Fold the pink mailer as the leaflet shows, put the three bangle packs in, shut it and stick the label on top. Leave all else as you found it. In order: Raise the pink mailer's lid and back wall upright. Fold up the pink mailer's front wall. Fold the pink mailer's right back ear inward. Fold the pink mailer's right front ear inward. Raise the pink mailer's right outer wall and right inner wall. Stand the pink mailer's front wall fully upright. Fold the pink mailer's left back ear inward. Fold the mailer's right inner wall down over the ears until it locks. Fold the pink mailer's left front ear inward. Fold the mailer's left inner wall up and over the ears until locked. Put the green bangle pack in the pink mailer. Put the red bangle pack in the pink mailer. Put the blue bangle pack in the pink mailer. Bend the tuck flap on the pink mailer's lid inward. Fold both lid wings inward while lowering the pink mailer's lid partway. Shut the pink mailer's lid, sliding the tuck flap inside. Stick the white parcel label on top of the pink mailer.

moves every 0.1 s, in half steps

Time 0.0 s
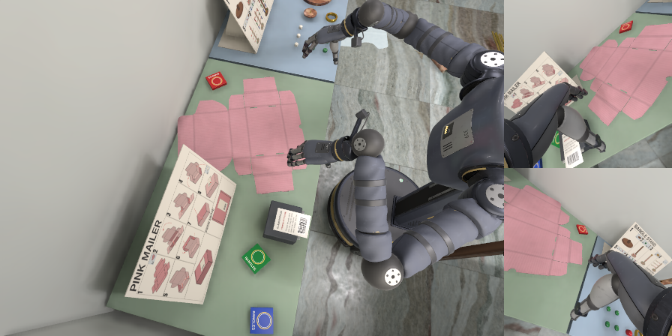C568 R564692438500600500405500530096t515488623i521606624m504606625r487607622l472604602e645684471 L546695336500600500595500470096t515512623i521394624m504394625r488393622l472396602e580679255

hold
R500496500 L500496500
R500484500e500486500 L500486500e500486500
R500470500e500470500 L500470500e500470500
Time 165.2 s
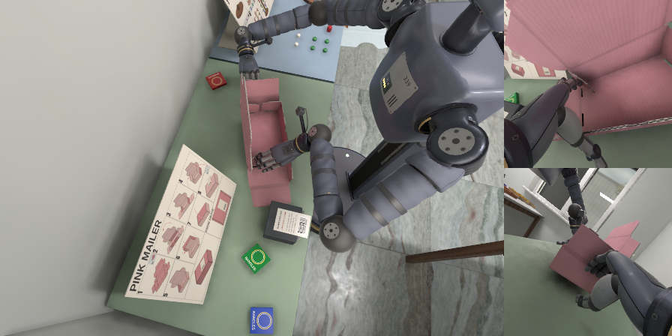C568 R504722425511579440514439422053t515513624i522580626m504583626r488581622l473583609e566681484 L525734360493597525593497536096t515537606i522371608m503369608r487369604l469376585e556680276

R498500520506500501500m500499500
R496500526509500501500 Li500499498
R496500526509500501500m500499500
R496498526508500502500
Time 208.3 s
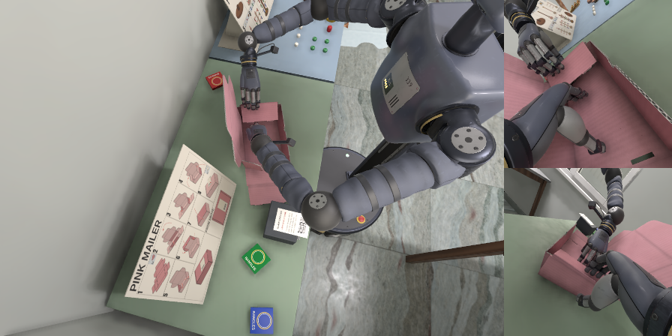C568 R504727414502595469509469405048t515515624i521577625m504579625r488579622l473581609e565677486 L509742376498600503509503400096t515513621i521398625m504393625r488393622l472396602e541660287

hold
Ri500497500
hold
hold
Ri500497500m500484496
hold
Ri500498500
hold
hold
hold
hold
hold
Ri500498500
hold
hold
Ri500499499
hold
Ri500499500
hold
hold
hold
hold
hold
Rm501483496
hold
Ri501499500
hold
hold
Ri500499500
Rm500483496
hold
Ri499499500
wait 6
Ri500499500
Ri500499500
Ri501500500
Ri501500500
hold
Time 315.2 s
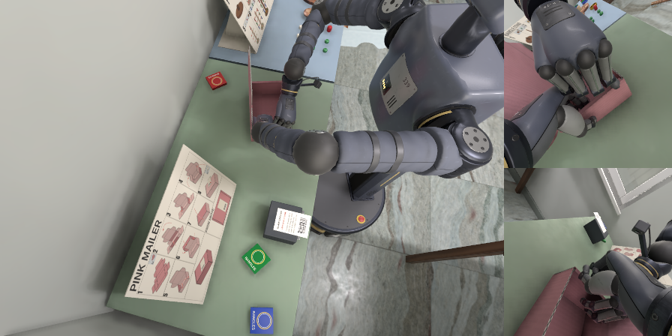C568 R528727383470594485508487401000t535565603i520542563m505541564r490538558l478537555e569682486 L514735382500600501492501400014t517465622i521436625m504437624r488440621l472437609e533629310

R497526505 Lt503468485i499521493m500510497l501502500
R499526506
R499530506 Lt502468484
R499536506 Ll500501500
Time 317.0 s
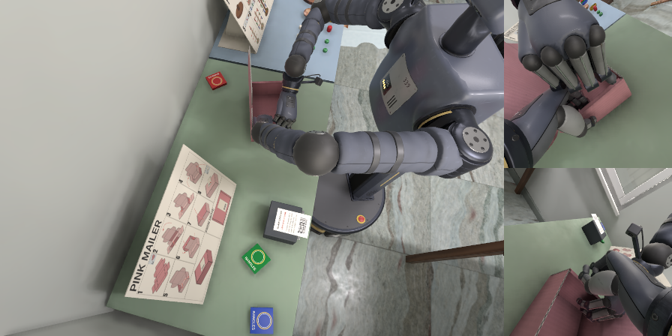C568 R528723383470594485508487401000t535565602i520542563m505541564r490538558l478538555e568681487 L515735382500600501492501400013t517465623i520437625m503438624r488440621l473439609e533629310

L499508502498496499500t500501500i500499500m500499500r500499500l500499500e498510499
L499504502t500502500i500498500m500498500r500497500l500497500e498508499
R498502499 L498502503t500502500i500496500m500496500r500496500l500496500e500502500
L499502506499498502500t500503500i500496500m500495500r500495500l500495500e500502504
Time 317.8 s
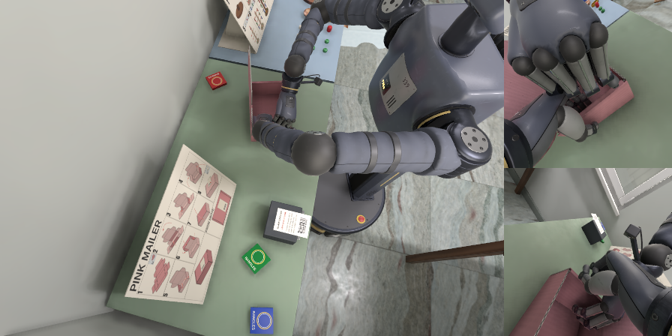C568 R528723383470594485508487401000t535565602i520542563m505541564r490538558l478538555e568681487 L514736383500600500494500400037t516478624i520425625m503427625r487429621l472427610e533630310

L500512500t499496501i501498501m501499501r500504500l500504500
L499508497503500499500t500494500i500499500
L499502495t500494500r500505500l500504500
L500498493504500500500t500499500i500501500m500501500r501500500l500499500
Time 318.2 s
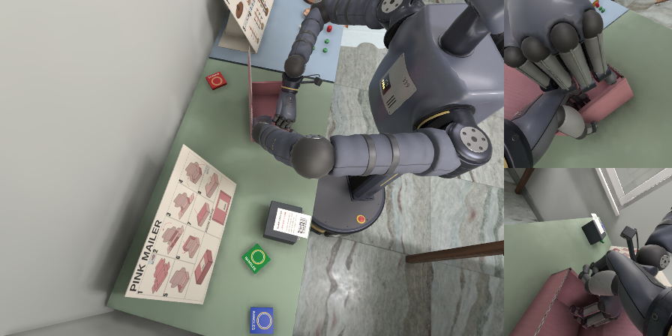C568 R528723383470594485508487401000t535565602i520542563m505541564r490538558l478538555e568681487 L514738383500600501494501400035t515475624i521424625m504426626r487431622l472430610e532633309

L500498493504500500500t501487496i500508499m500505498r500501500
L500498493505500499500t503474491i499515497m500508497
L500498496505500499500t504467487i499518496m500510497r500504499
L501498494t503477490i499515496r500501499
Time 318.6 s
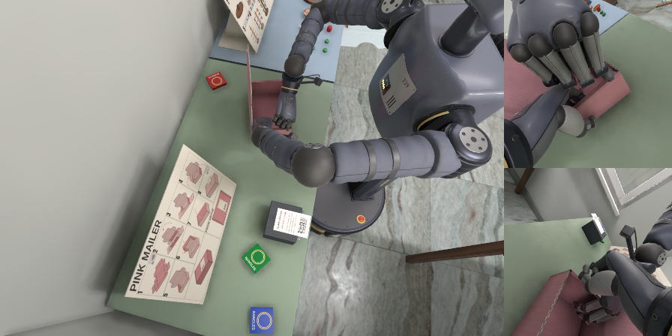C568 R528723383470594485508487401000t535565602i520542563m505541564r490538558l478538555e568681487 L514737382500600505494505400017t516463621i521430625m504431624r488433622l472429610e533634305

L501498494503500499500t502478491i500518495m500509498r500505499l500503500
Li500519495m500510498
Lt503478491l500504500
Lt503477490i499517495m500509497r500503499l500503500
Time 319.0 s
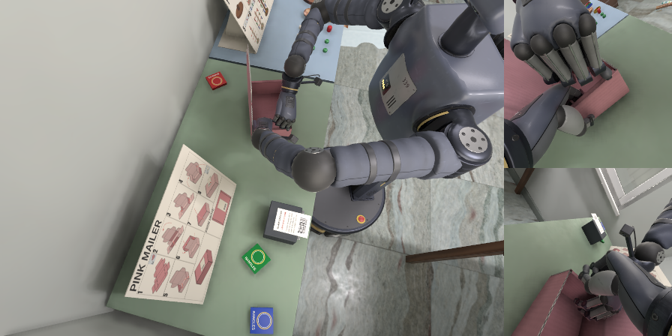C568 R528723383470594485508487401000t535565602i520542563m505541564r490538558l478538555e568681487 L514737381501600507494507400010t515460621i521435624m504436624r487437621l472432610e533635303

Li499516495r500503499l500503500
Li499515495m500507498l500503500
Lt503482492i500515495m500507498l500503500
Li500516495m500508498
Lt503480491l500502500
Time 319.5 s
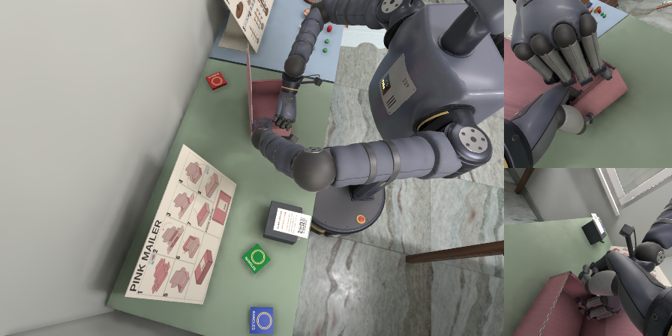C568 R528723383470594485508487401000t535565602i520542563m505541564r490538558l478538555e568681487 L514737381500600507494507400003t515457621i521438624m504439624r487439620l472437610e533635303

Li499516494m501508497
hold
L503498499t504479490i499517494m501509497l500502500
L505498499
L503498499
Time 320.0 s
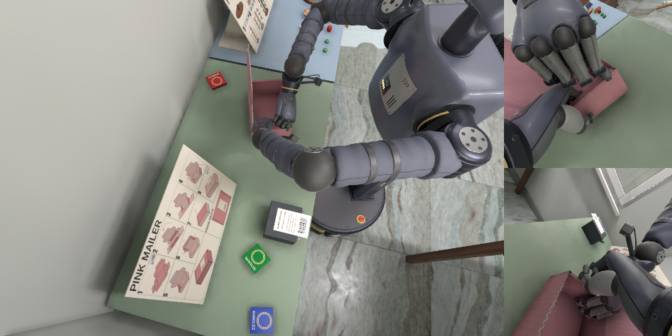C568 R528723383470594485508487401000t535565602i520542563m505541564r490538558l478538555e568681487 L515737381500600507494507400003t515457621i520438624m505439624r487439620l472439610e533635303

hold
hold
L500504500497500501500t503478490m500510496
L502508501493500500500t503479491m500509496
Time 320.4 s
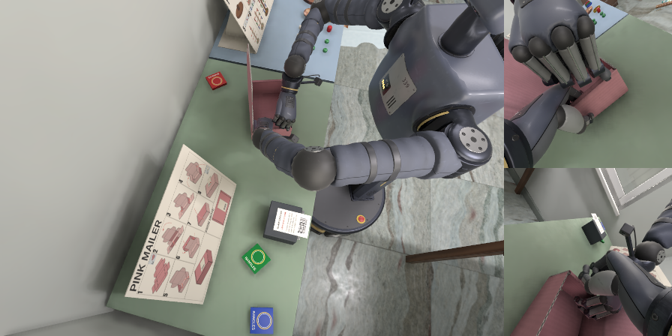C568 R528723383470594485508487401000t535565602i520542563m505541564r490538558l478538555e568681487 L515737381500600506494506400003t515457622i520438625m505440624r487439620l472440610e533634303

L502510501490500501500t503481492i500516494
L499510502492500502500i500515495r500500501
L499506502t502481492m500508496
L500504500498500499500i499513495r500501500
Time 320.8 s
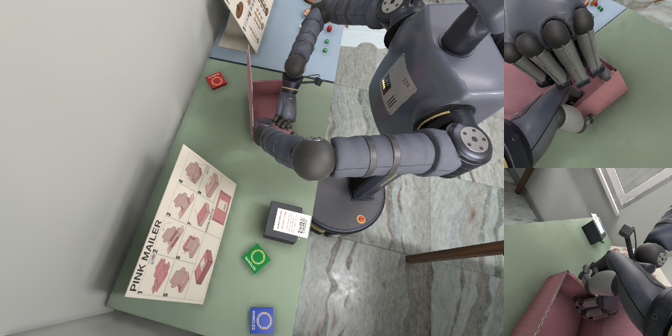C568 R528723383470594485508487401000t535565602i520542563m505541564r490538558l478538555e568681487 L515739381500600501494501400004t515458623i521439625m504440624r487439621l472440610e533632308

Lt502481492r500502500
hold
R499502502 Lt502483493
R501510505500498500500 Lt502484493i500511496m501506497r500501500
R503522511500496500500 Lt502486494
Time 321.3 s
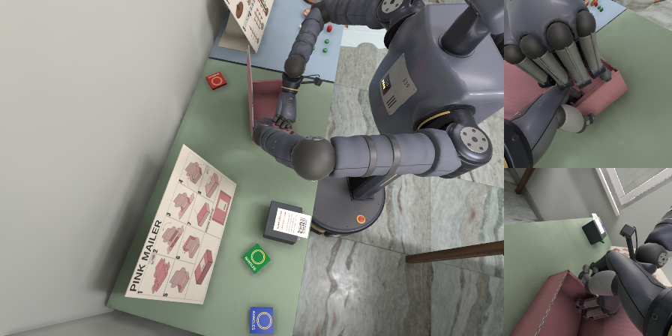C568 R528724383470594485509487401000t535565602i520542563m505541564r490538558l478538555e568681487 L515739381500600500494500400004t515458623i521439624m504440624r487441621l472440610e533632308

R502528513 Li500510496
R501530510e508496507 Lt501487495r500501500
R500530507 Lt501487495i499510497
R500532507
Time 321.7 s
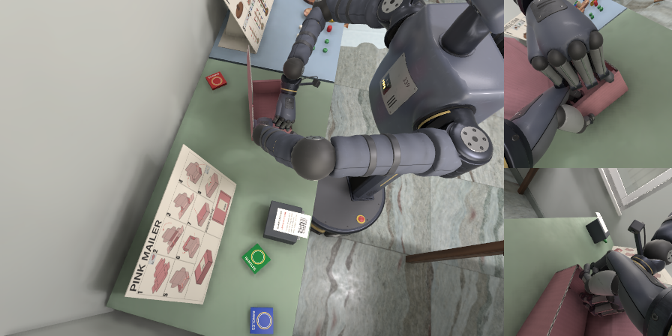C568 R528728385470594484510486401000t534567599i520543563m505541564r490538558l478538555e570680488 L515739381500600500494500400004t515459623i521439624m505440624r487441621l472440610e532632308

R501530505 L501504498500500500500t501488496i499509497r500502500
Rl500499500 L500504500
Rt501495506
R501522503t501495507 Li500510497r501502499l500501500
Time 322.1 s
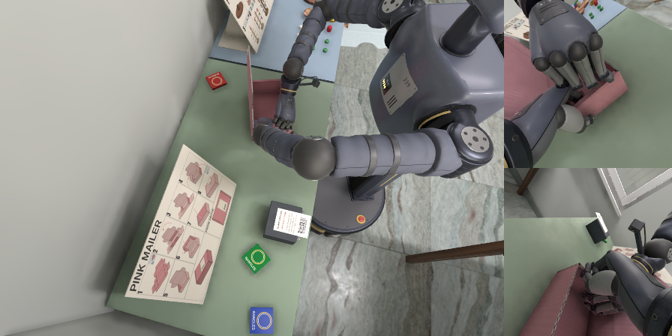C568 R528729385471594483510485402000t534569597i521543563m505541564r490538558l478537555e570680489 L515739381500600500495500400004t515459623i521439625m505440624r487442621l472440610e532633309

R501506498t501494508
R500488496t501494509i500499500
R500474493t501494507
R500464496t501496504
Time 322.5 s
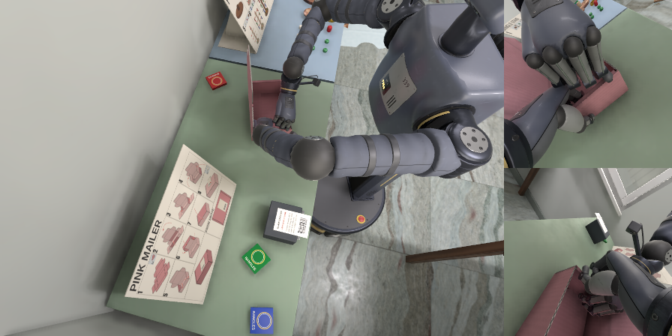C568 R529726385471594485510487401000t535563605i520542563m505541564r490538558l478537555e569680488 L515739381500600500494500400004t515459623i521439625m505440624r488442621l472440610e532632309

R501474498t500501499
R498490499t500503496
hold
hold
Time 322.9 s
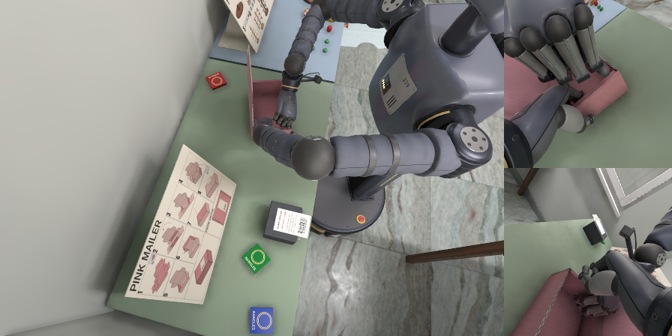C568 R529723384470594485510487401000t535564602i520542563m505541564r490538558l478537555e569679488 L515739381500600500494500400004t515459623i521439625m505440624r488442621l472440610e532632309

hold
hold
R502500501
R503498499
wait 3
